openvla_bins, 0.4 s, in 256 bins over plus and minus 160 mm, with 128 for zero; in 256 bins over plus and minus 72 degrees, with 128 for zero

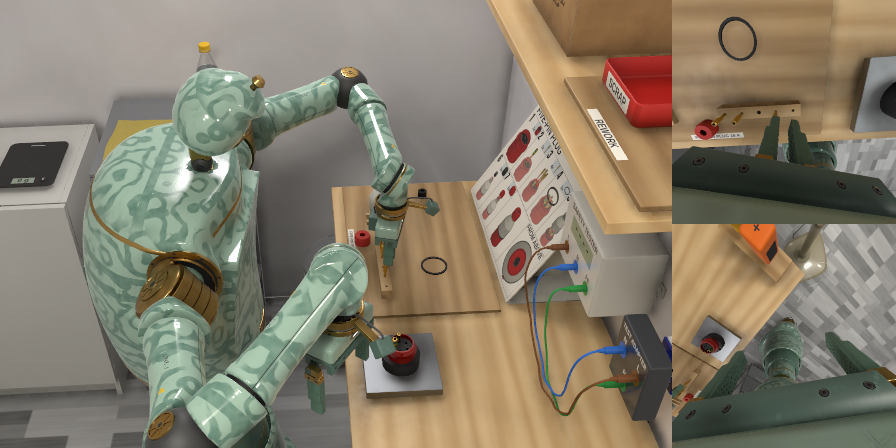R 7 229 1157, 2 78 63, -55 53 -64, 110. L 116 71 1682, 1 79 62, -23 60 -76, 14. Base. Camera 1216, -2 -78 -63

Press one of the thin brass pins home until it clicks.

128 128 128 128 128 128 255 130 158 74 128 109 113 32 128 128 128
